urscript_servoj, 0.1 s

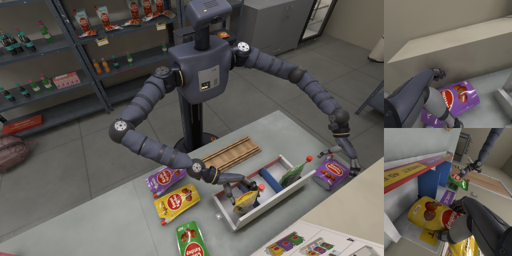R joints 86 55 -105 98 17 0 -9, 669 -180 964, 93 6 -37, -7 100 -1, 51, tips 22 14 125, 21 82 126, 4 80 126, -12 87 122, -28 98 106. L joints 68 46 -71 65 80 -39 30, 727 290 895, 12 -43 -90, -99 -12 -7, 96, tips 15 20 119, 21 -113 120, 4 -113 122, -13 -114 117, -27 -108 99. Torso joints 664. Base. Camera 806 -442 1658, -60 28 -75, 47 88 -5
servoj([1.5049, 0.9623, -1.8293, 1.7048, 0.2918, -0.0071, -0.1486]) # right
rq_move(119) # right
set_thumb([0.022, 0.014, 0.125]) # right
set_index([0.021, 0.082, 0.126]) # right
set_middle([0.004, 0.080, 0.126]) # right
set_ring([-0.012, 0.087, 0.122]) # right
set_little([-0.028, 0.098, 0.106]) # right
servoj([1.1919, 0.8003, -1.2421, 1.1418, 1.3922, -0.6754, 0.5211]) # left
rq_move(0) # left
set_thumb([0.015, 0.020, 0.119]) # left
set_index([0.021, -0.113, 0.120]) # left
set_middle([0.004, -0.113, 0.122]) # left
set_ring([-0.013, -0.114, 0.117]) # left
set_little([-0.027, -0.108, 0.099]) # left
set_torso([0.664])
set_base([0.000, 0.000, 0.0000])

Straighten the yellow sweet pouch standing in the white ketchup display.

servoj([1.3979, 0.9572, -1.7453, 1.6903, 0.2304, -0.0199, -0.2022]) # right
rq_move(158) # right
set_thumb([0.020, 0.020, 0.125]) # right
set_index([0.021, 0.078, 0.125]) # right
set_middle([0.004, 0.077, 0.126]) # right
set_ring([-0.012, 0.086, 0.122]) # right
servoj([1.1915, 0.8019, -1.2421, 1.1443, 1.3915, -0.6750, 0.5224]) # left
set_middle([0.004, -0.114, 0.122]) # left
set_little([-0.028, -0.111, 0.097]) # left
set_base([0.000, 0.000, 0.0001])
